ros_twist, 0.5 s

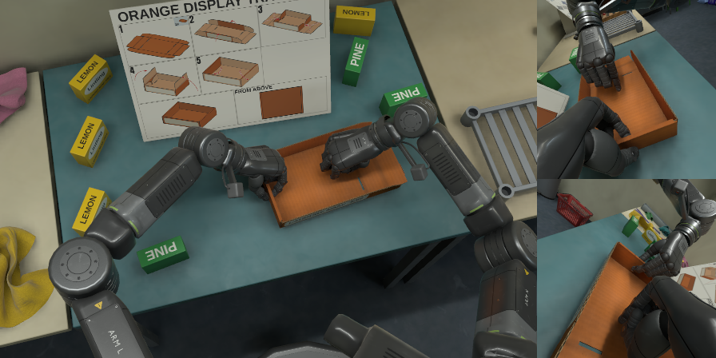R 530 -136 794, 1 20 -98, -8 98 20, 0, tips 21 44 80, 17 51 125, 6 44 75, -10 41 66, -23 39 60. L 514 7 800, -28 -7 -96, -22 97 -1, 0, tips 16 -33 124, 18 -50 122, 7 -45 62, -10 -44 54, -22 -42 50. Base. Camera 104 102 1939, 36 -8 -93, -20 -98 1

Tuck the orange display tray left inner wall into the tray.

right_twist: {linear: {x: 0.009, y: 0.001, z: 0.001}, angular: {x: 0.00, y: 0.00, z: 0.00}}
right_gripper: {position: 0.000}
right_thumb: {thumb_x: 0.000, thumb_y: 0.000, thumb_z: 0.000}
right_index: {index_x: 0.000, index_y: 0.000, index_z: 0.000}
right_middle: {middle_x: 0.000, middle_y: 0.000, middle_z: 0.000}
right_ring: {ring_x: 0.000, ring_y: 0.000, ring_z: 0.000}
right_little: {little_x: 0.000, little_y: 0.000, little_z: 0.000}
left_twist: {linear: {x: -0.001, y: -0.001, z: 0.012}, angular: {x: 0.00, y: 0.00, z: 0.00}}
left_gripper: {position: 0.000}
left_thumb: {thumb_x: -0.001, thumb_y: 0.032, thumb_z: 0.009}
left_index: {index_x: -0.001, index_y: -0.007, index_z: 0.003}
left_middle: {middle_x: 0.000, middle_y: 0.000, middle_z: 0.000}
left_ring: {ring_x: 0.001, ring_y: 0.000, ring_z: -0.002}
left_little: {little_x: 0.000, little_y: 0.000, little_z: 0.000}
cmd_vel: {linear: {x: 0.000, y: 0.000}, angular: {z: 0.000}}
